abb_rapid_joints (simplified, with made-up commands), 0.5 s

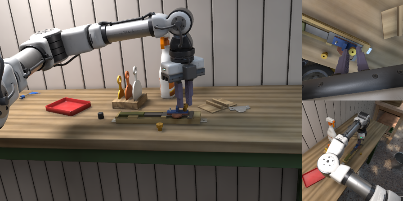R joints -66 93 83 99 -94 -96 53, 735 152 58, 0 0 -100, 100 7 0, 17. Torso joints 528. Base. Camera 342 -650 401, 32 88 -35, 92 -37 -9
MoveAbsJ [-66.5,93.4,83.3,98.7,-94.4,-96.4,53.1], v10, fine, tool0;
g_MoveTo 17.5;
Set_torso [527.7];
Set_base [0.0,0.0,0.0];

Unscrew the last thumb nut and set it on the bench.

MoveAbsJ [-66.7,94.6,84.4,98.9,-95.1,-94.9,-13.3], v10, fine, tool0;
g_MoveTo 8.7;
Set_torso [528.6];
Set_base [-0.2,0.1,0.0];
